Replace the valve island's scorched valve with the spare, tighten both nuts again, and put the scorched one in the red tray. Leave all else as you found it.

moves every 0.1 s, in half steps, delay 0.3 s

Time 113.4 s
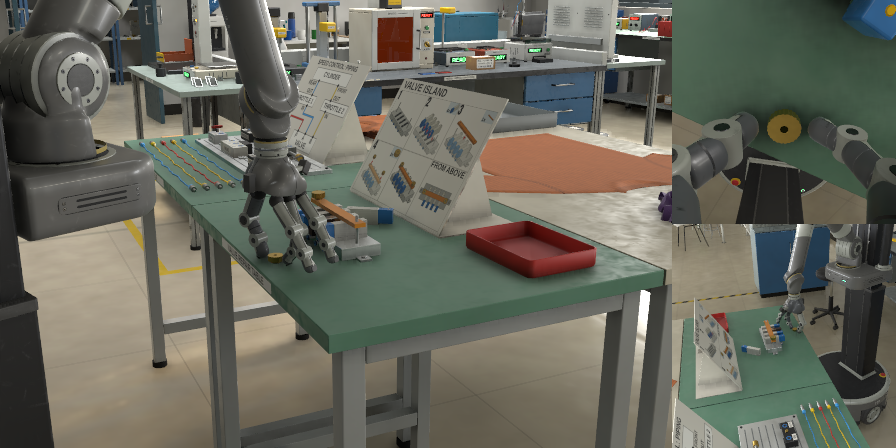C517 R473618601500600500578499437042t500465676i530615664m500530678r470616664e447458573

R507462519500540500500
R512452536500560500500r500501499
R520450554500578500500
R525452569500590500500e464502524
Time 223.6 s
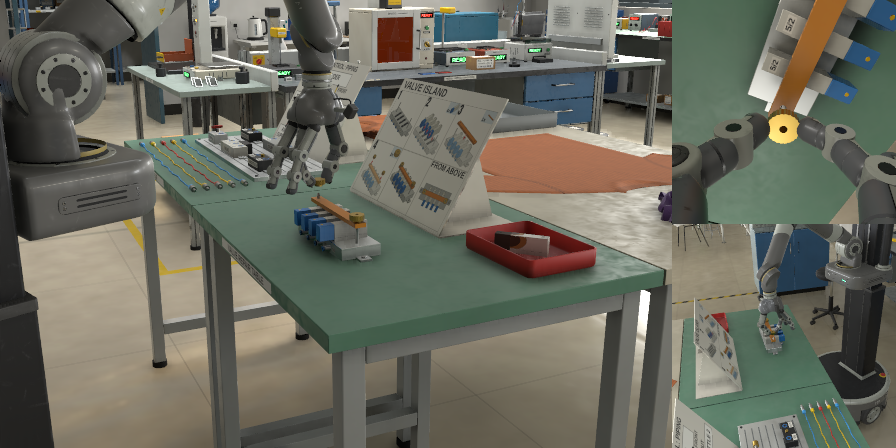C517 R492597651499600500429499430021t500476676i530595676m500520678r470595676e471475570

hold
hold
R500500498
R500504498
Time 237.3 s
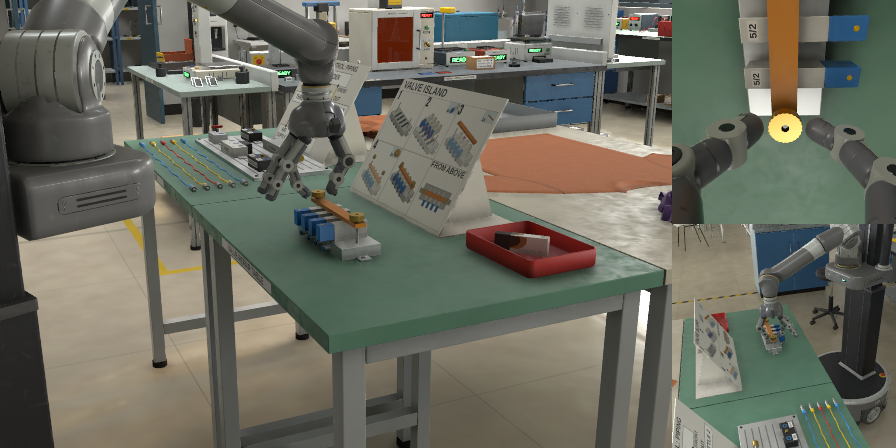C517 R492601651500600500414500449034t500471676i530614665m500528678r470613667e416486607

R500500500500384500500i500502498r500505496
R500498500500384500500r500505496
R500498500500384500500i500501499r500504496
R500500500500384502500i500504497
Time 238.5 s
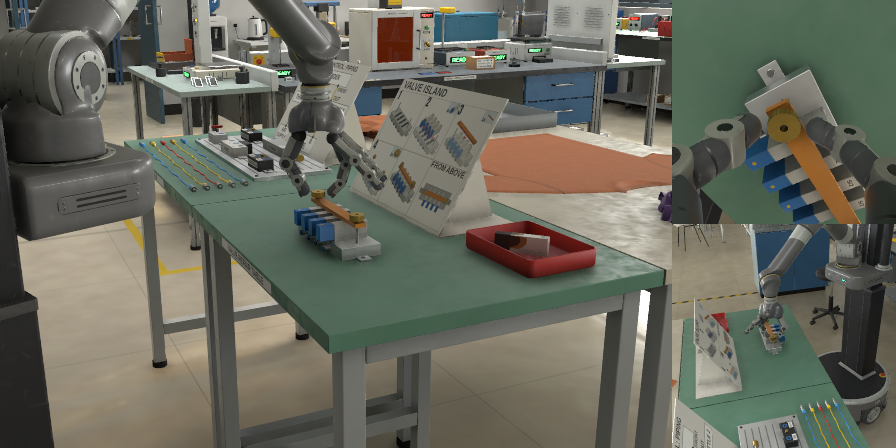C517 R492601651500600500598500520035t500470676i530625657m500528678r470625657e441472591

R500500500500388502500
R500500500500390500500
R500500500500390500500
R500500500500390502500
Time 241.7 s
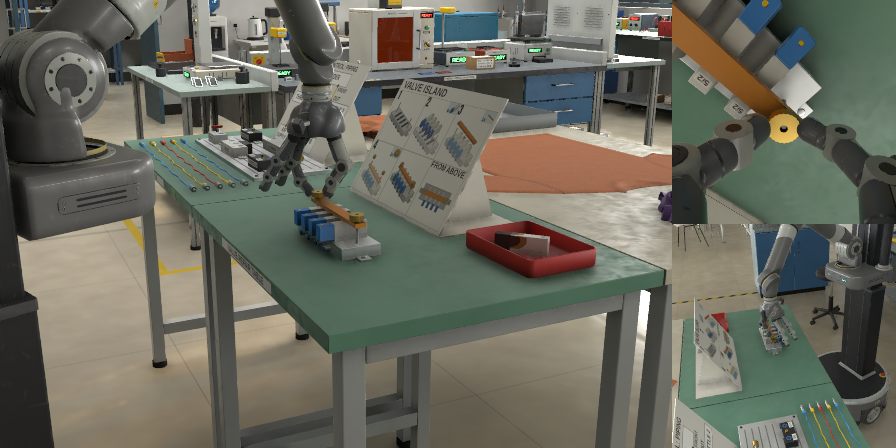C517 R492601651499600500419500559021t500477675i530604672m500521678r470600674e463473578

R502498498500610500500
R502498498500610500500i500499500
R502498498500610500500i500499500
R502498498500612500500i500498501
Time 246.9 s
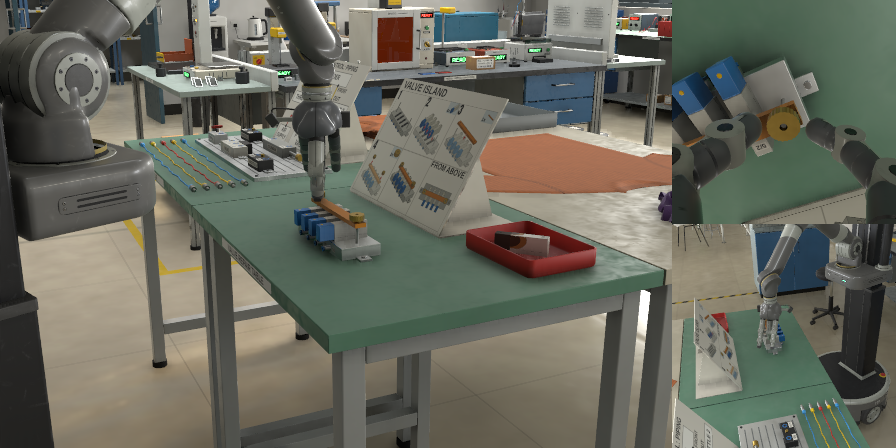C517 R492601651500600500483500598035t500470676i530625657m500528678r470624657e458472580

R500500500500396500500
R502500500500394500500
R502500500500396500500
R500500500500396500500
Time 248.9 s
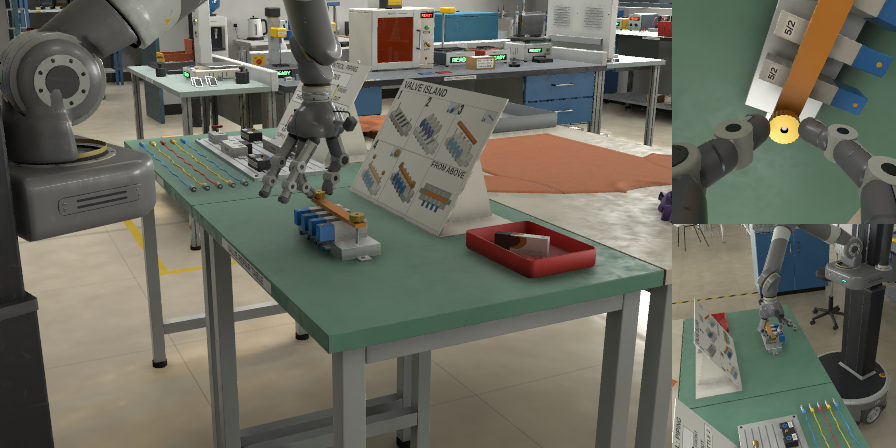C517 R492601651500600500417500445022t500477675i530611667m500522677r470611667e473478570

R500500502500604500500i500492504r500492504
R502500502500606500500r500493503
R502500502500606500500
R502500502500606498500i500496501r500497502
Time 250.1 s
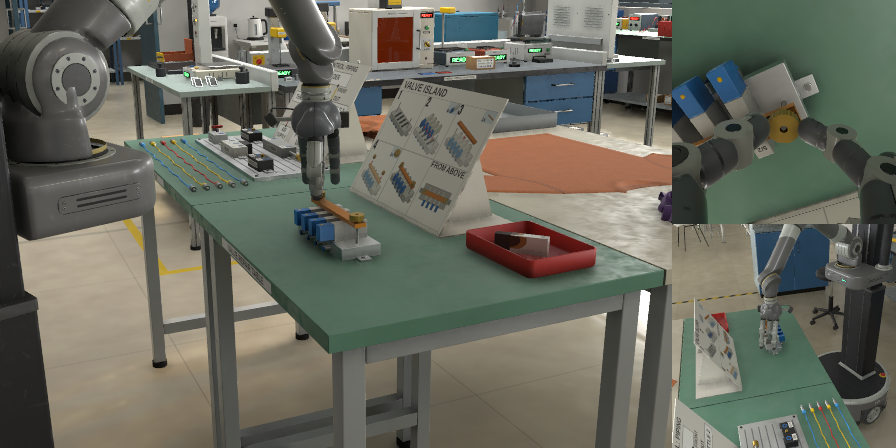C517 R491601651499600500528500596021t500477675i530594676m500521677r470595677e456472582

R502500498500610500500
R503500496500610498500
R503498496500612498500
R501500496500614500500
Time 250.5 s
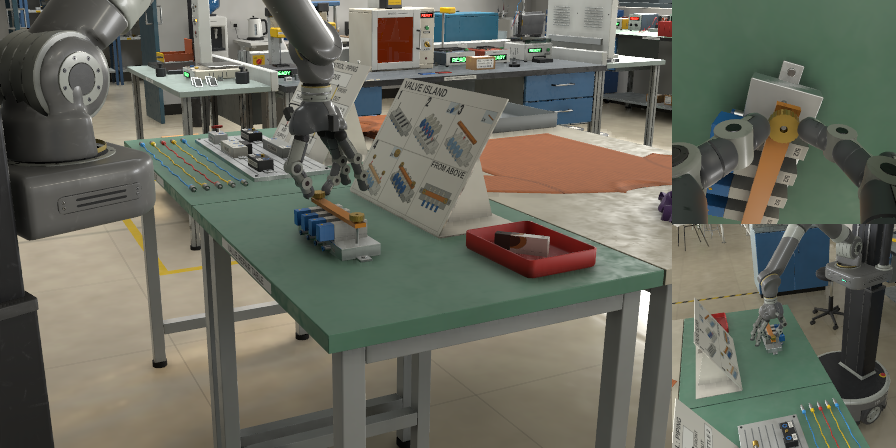C517 R491601652499600500591501542021t500477675i530594676m500521677r470595677e448471587

R501500496500616500500
R500500498500616500500
R500500498498616500500
R498500498498616500500
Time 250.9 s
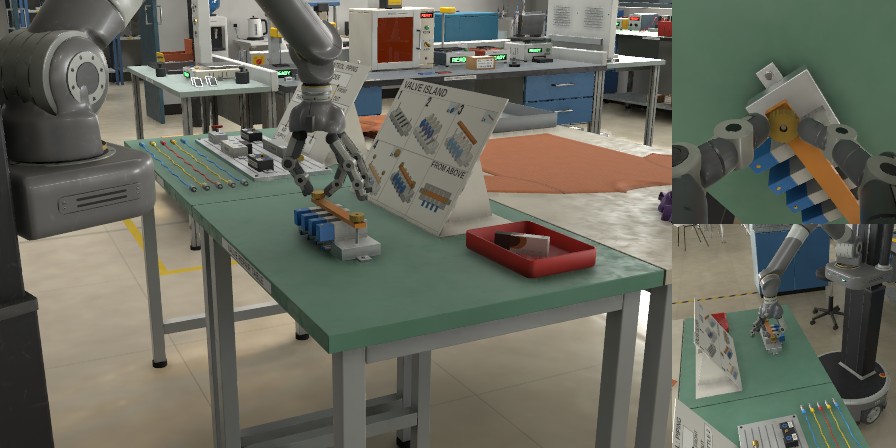C517 R492601651500600501585500448021t500477675i530594676m500521677r470595677e440472592

R498502500500616500500
R498502500500616500500t500506499i500503499m500492498r500502499
R498502500500616500500t500504499i500508497m500495498r500507496
R498502500498616500500i500511495r500510494
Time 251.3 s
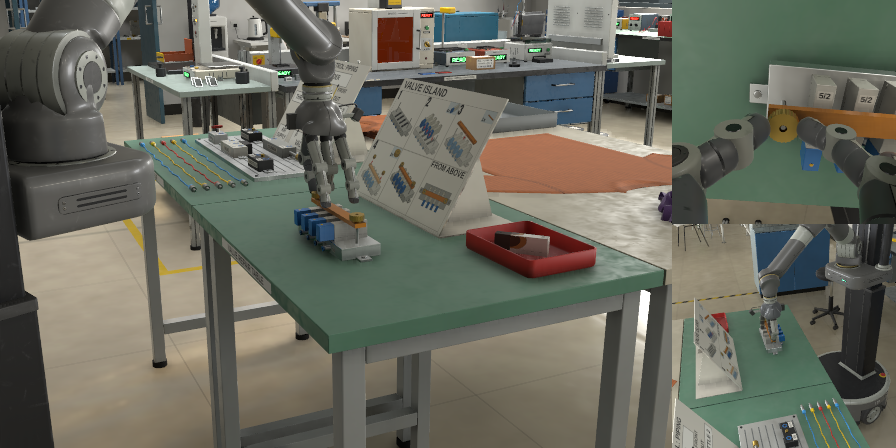C517 R492601651500600500512500401020t500477675i530594676m500521677r470595677e432475597

R498502502498616500500i500510495m500493498r500510494
R500502502500616500500i500507496r500508496e464528522
R500502500500598500500t500501500i500502499m500497499r500502499
R500504500500560500500t500499500i500497502m500499500r500496502
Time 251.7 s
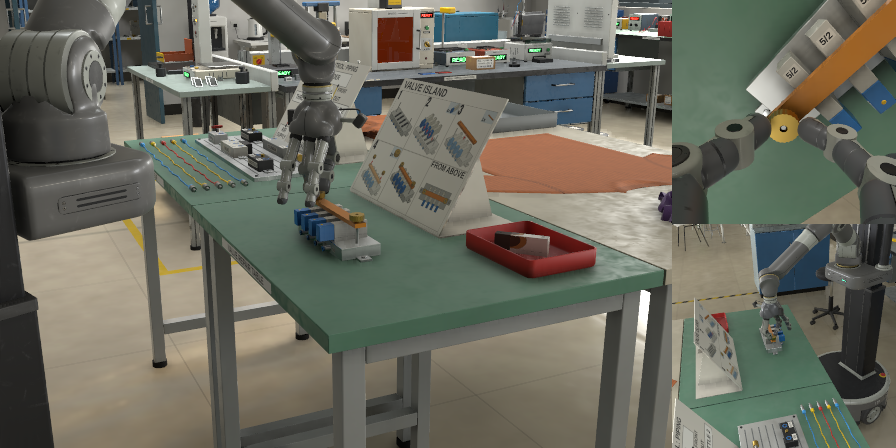C517 R492600651500600500438500421019t500478675i530603672m500521677r470602672e423480603

R500504502498524500500t500498500i500495503m500501500r500494503e484514510
Rt500497500m500503500
R502504500500500500500t500496500m500504500
Rt500496500m500504500
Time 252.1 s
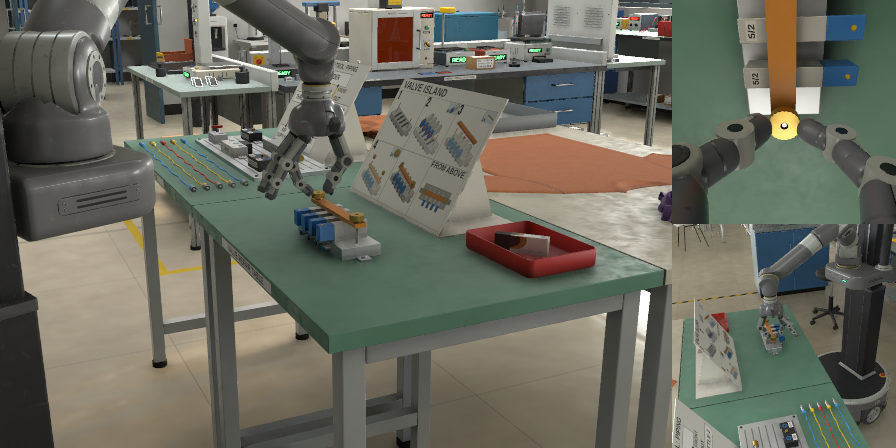C517 R492600651500600500404500472021t500477675i530604672m500521677r470603672e418484606

R500502498
R498498498500496500500t500498500
R501492496500490500500t500498500i500509494r500509495e494500501
R503488492500478500500t500495501i500515490m500504501r500514491e489502502
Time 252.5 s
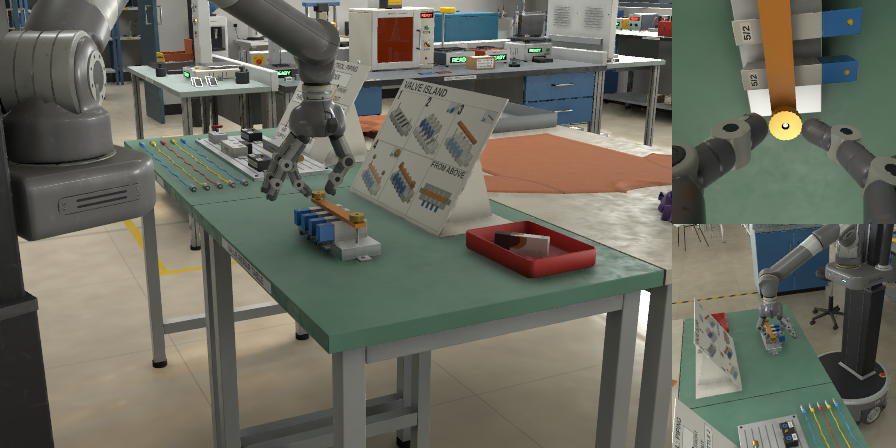C517 R492601651500600500404500472029t500473675i530602673m500526677r470602672e418484606

R507486483500458500500i500516489r500517488e494494497
R512488474500434500500i500512491r500513490
R516492466500414500500t500498500i500508493r500509493
R516496462500402500500i500506495m500501500r500505496
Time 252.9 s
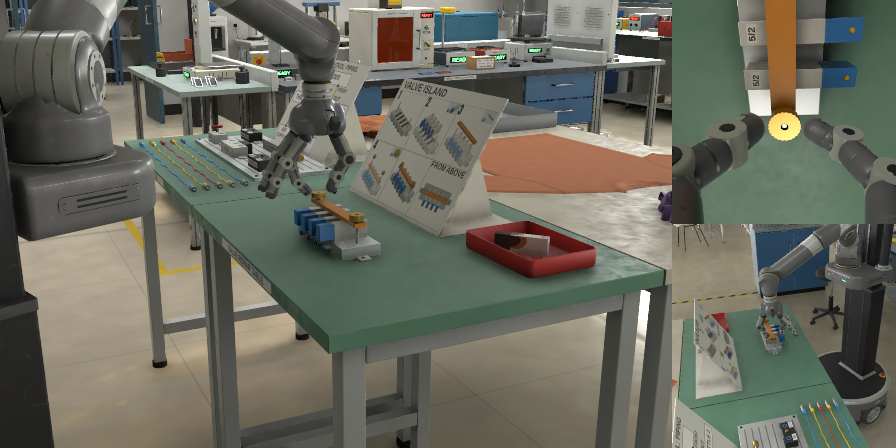C517 R492599650500600500408500460034t500470675i530613666m500528678r470612667e417484606

R516498462500398500500t500499500r500503498
R516498462500396500500
R519498460500396500500
R519498460500398500500
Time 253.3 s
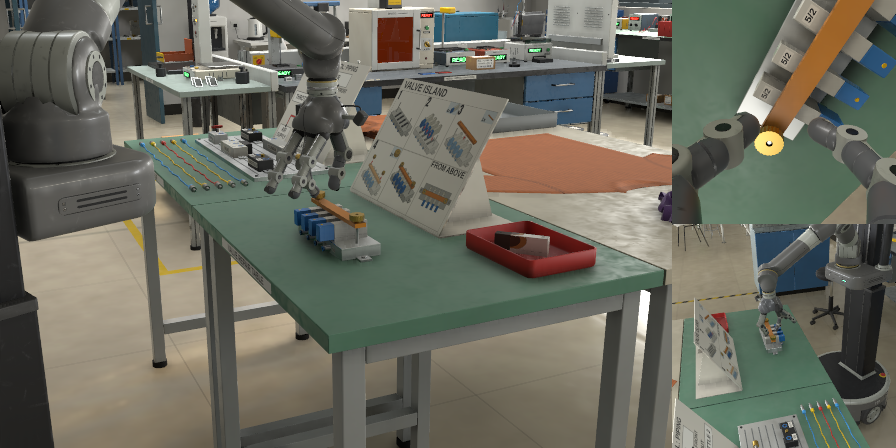C517 R496598643500600500454500411039t500468676i530623658m500530678r470623658e425475599

R517498460500398500500
R516498462500398500500
R516498462500398500500
R517498460500398500500
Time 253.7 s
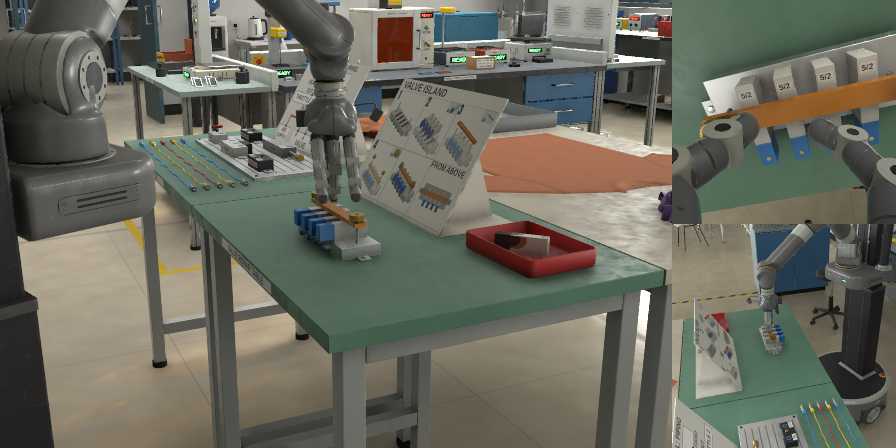C517 R500597633500600500541500409039t500468676i530625657m500530678r470625657e434467590

R517498460500396500500
R517498460498396502500
R516498462498398502500
R518498462500398500500
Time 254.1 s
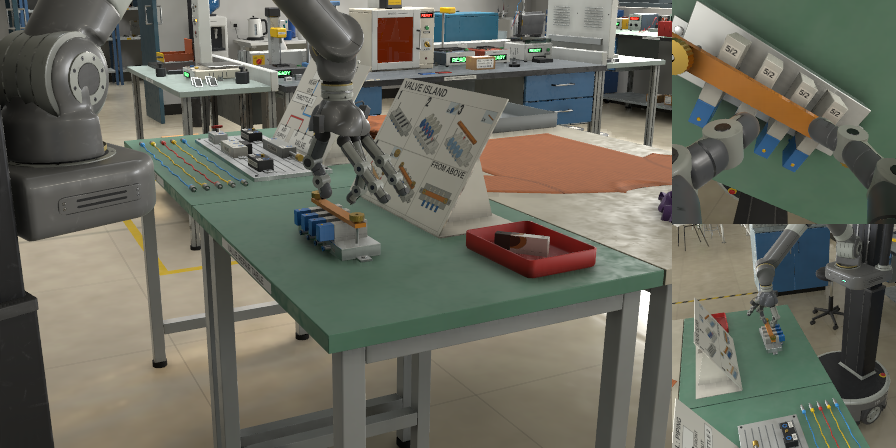C517 R503597626501600501590500457039t500468676i530625657m500530678r470624657e444462580

R517498460500398500500
R516498462500400500500
R516500466500408502500
R513500472500424502500
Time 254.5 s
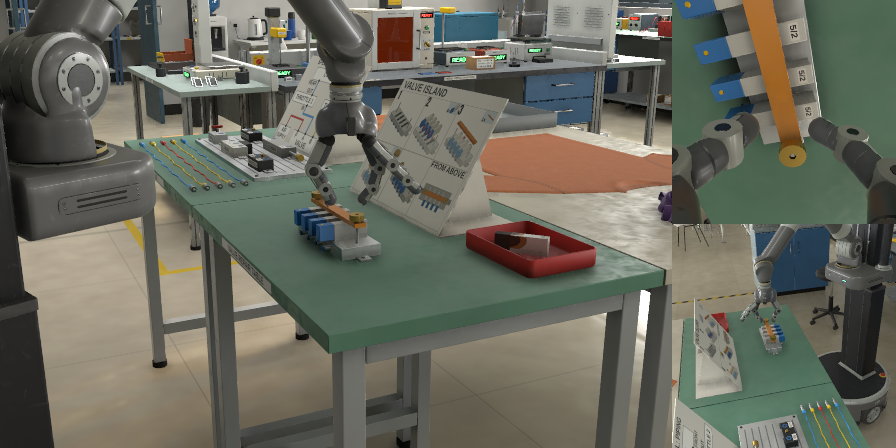C517 R507597617500600500594500534039t500468676i530625657m500530678r470624657e452459570

R509498479500448500500
R504498488500470500500
R501500496500488500500
hold
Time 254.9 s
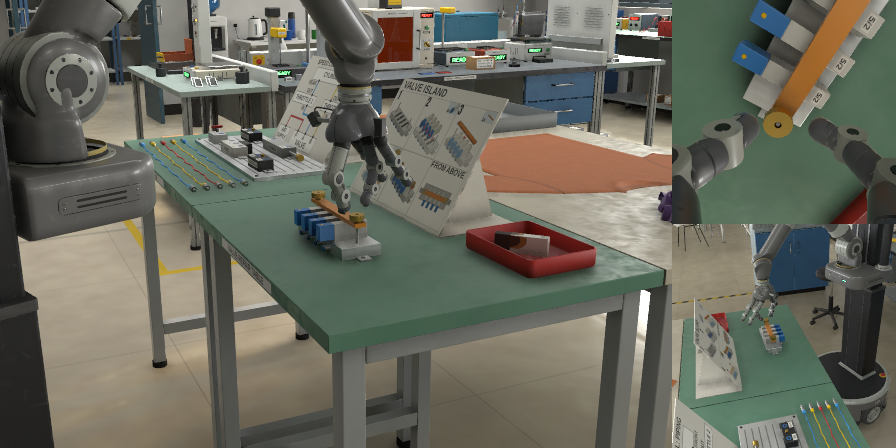C517 R510596610500600500551500586039t500468676i530625657m500530678r470624657e457458563

hold
R500508498498502500500
R498516498
R500524500500502500500
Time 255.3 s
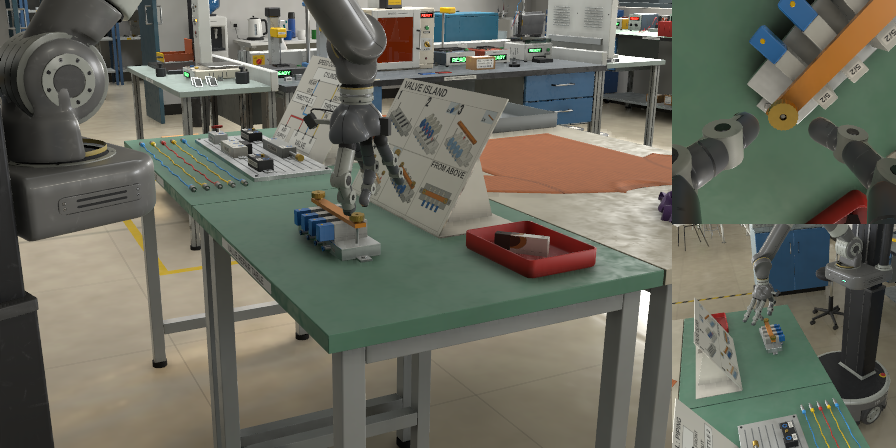C517 R510596609500600500546500589039t500468676i530625657m500530678r470624657e458458562

R500526500500502500500t500504500m500495500
R500520500t500512500m500488500
R500510500t500512500m500488500
Rt500512500m500489500
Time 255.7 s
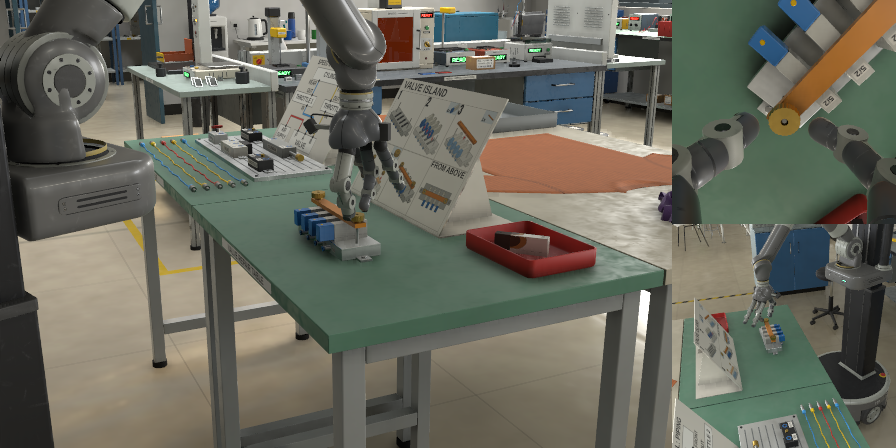C517 R510601609500600500547500588038t500468676i530625657m500530678r470624657e459460564

Rt500502499i500499501m500495498
R500502500t500506497i500494505m500486494r500496503
Rt500511494i500493506m500478489r500492507
Rt500512495i500492506r500492506
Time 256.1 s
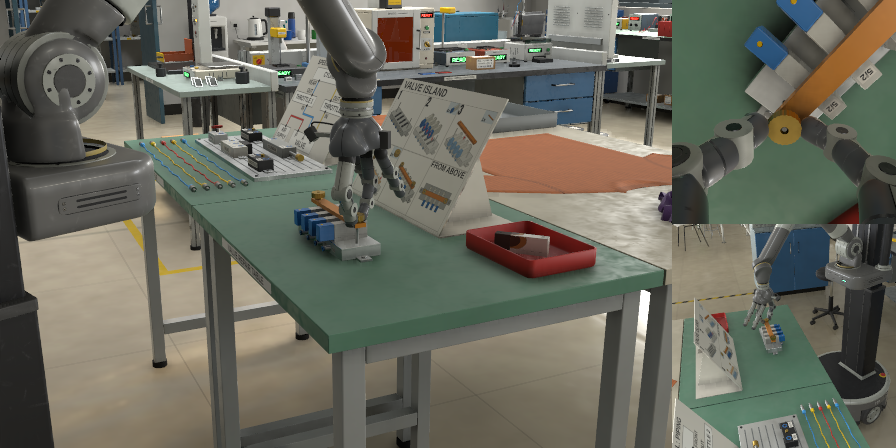C517 R510602609500600500548500588023t500477677i530624657m500522680r470624657e460461565

Rt500515495i500492506m500477491r500492506
R498500500500506500500t500514495i500492506r500492506
R498500500500518500500i500492505r500492505
R500500500500534500500i500492505r500492505
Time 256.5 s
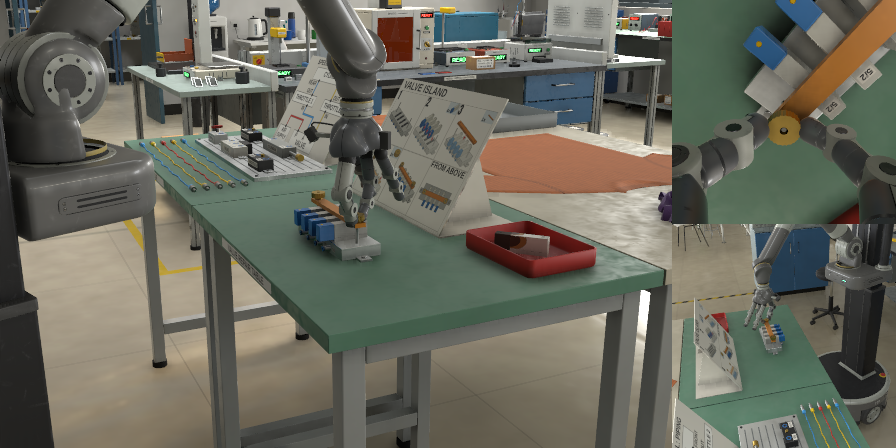C517 R510603609500600500548500588021t500477675i530616664m500521678r470615665e460461565

R500500500500554500500i500492505r500492505
R500500500500566500500i500492505r500492505
R500500500500572500500i500492505r500493504
R500500500500572500500i500493504
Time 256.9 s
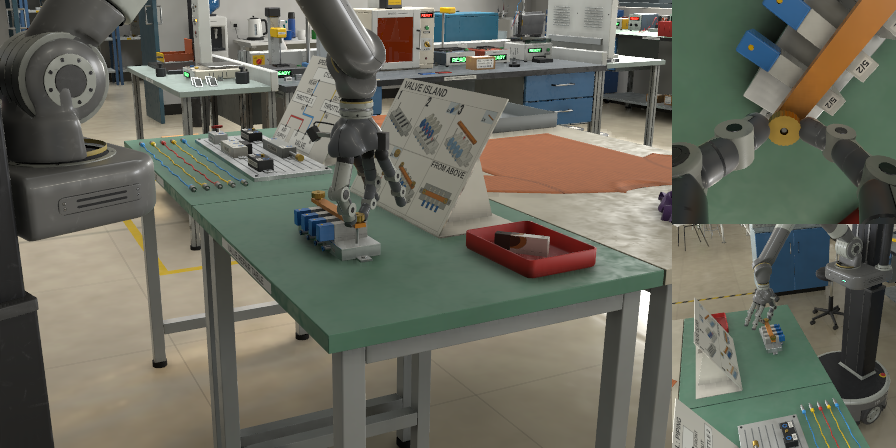C517 R510603609500600500564500577020t500477675i530607670m500521678r470607670e458461567

R500500500500572500500
R500498500500572500500r500498501
R500498500500570500500
R500500500500560500500
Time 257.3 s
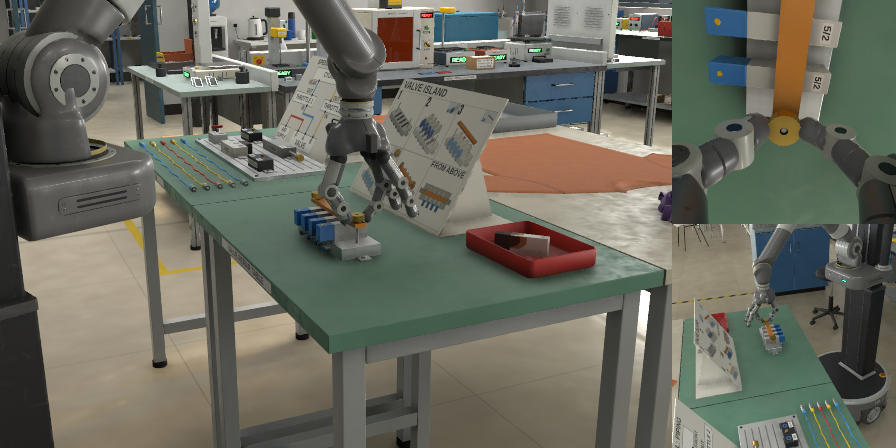C517 R510603609500600500597500525020t500477675i530598675m500520678r470599675e454462571

R500500500500542500500
R500498500500526500500t500507498m500489497
R500500498500514500500t500501500m500499500
R500500498t500499500m500501500
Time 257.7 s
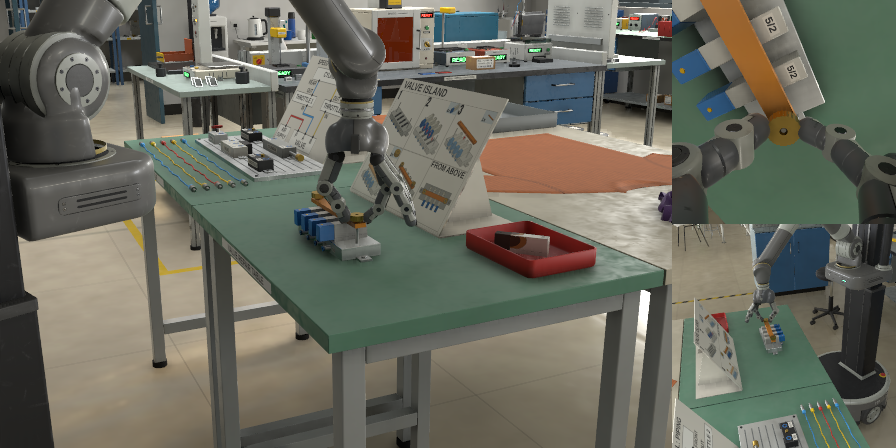C517 R510603609500600500599500484020t500477675i530597676m500520678r470598675e451462575

R500500500t500497500m500502500
Rt500496499m500503499
Rt500492500i500508496m500508500r500508496
Ri500516491r500516491
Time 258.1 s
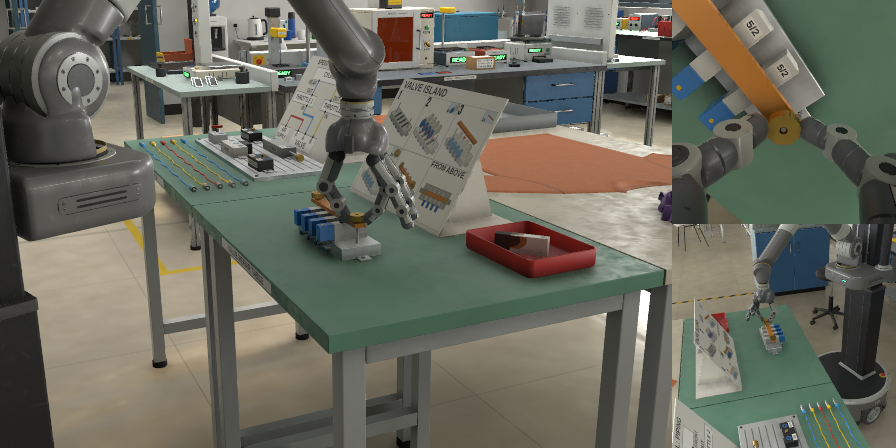C517 R510603609500600500597500475025t500474676i530597676m500523678r470598675e451462575

Ri500516490r500515490
Rt500498500i500513491r500511492
R500496500i500510492r500510492
R500490500i500511491r500511492
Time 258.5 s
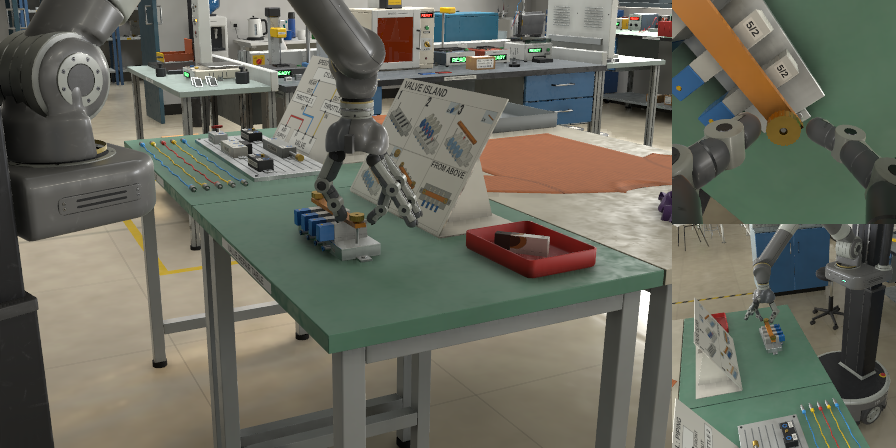C517 R510603609500600500597500475039t500468676i530612667m500530678r470612667e451462575

R498474500
R498458498r500504496
R493444493503500496500
R484434485508500491500t500498500i500501499m500503500r500503497
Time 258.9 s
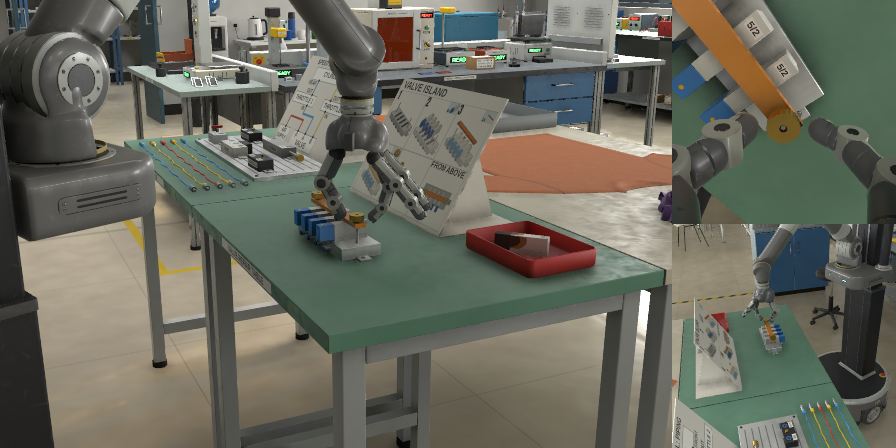C517 R510600609500600500597500475040t500467676i530623659m500530678r470623658e450461574

R472432475512500486500t500489500m500511500
R461436467515502480500t500485500m500515500r500505496
R455440462518500477500r500505496
R454442460520500477500r500503497
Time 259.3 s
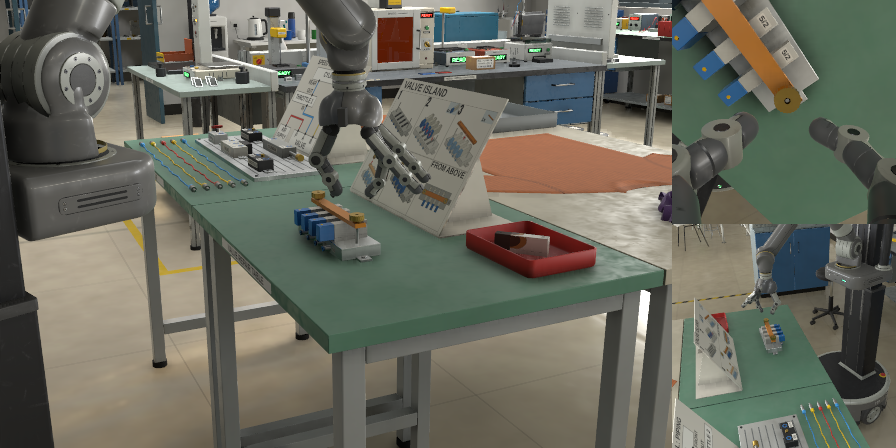C517 R507586606506600506597495475046t500465676i530624657m500534678r470621660e440450565

R456446460520500479500r500500499
R459452465517500481500r500501499
R470466475513500484500r500503497
R480480485508500491500r500503497
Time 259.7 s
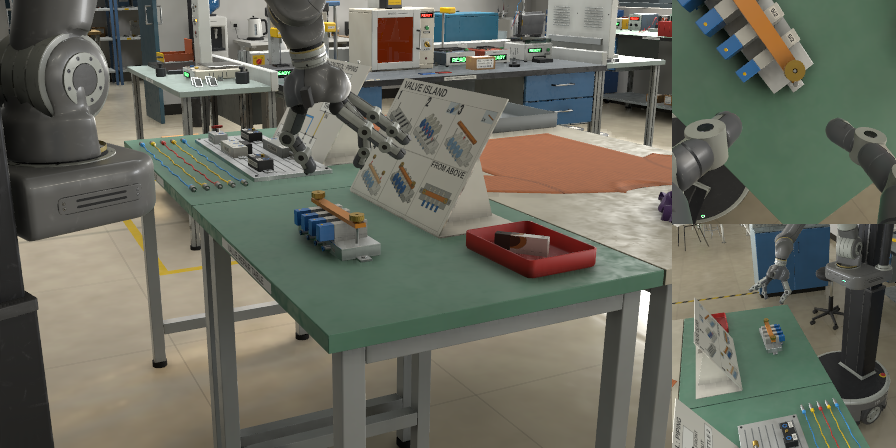C517 R497573598524595521595482473069t500453676i530625657m500545678r470623659e424438543

R493490493503500496500r500504497
Rr500504496
Rr500503497
Rr500501499
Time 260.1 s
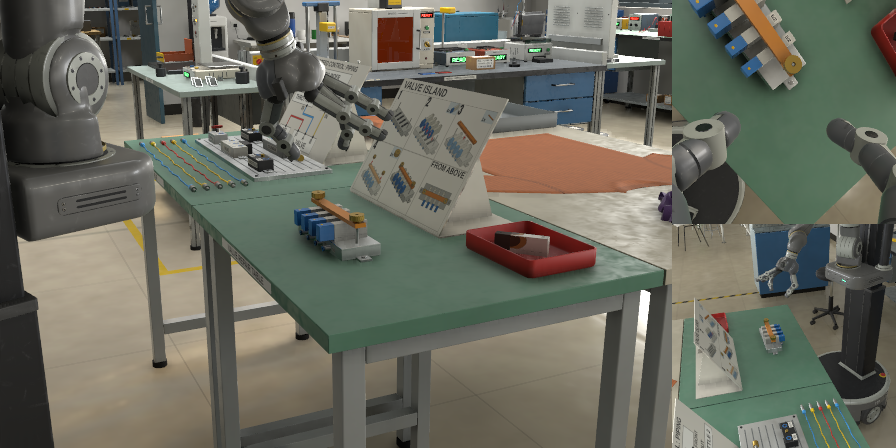C517 R493568594532591528593476472070t500453676i530625657m500545678r470623658e417435531

hold
R498500500
hold
hold
hold
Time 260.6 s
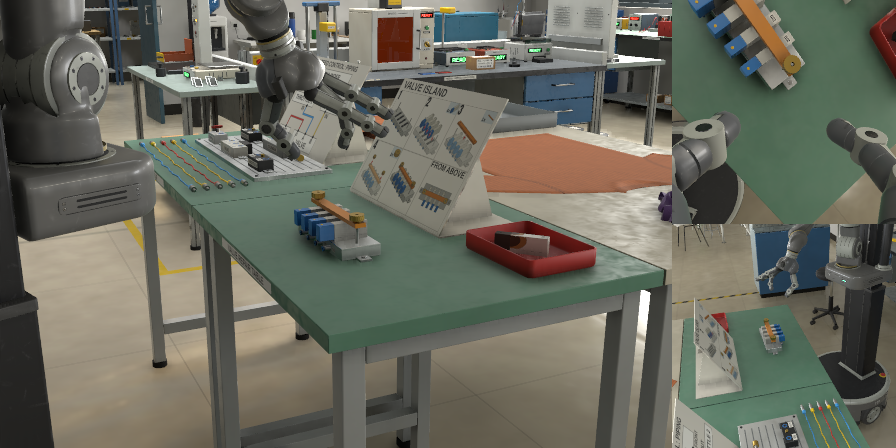C517 R493568594532591527593476472070t500453676i530625657m500545678r470625657e417435531

hold
hold
hold
hold
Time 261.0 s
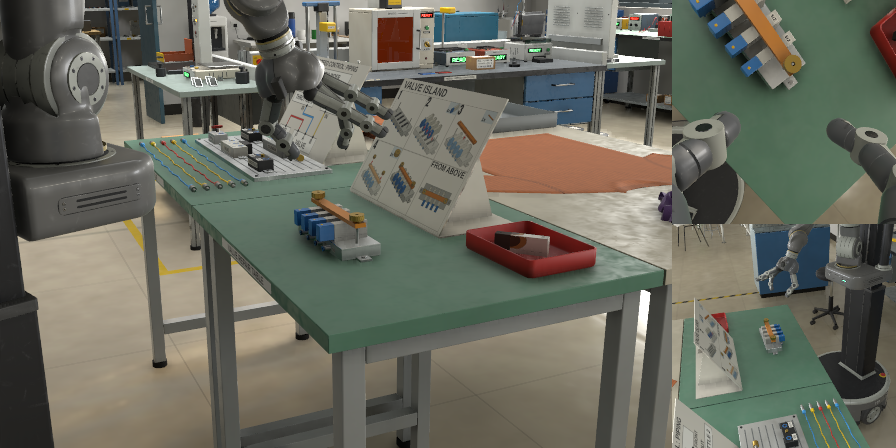C517 R493568594532591527593476472070t500453676i530625657m500545678r470625657e417435531

hold
hold
hold
hold
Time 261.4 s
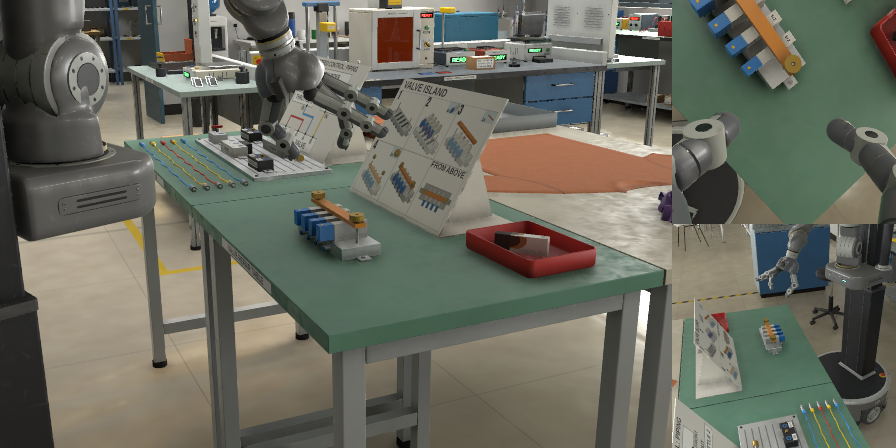C517 R493568594532591527593476472070t500453676i530625657m500545678r470625657e417435531

done
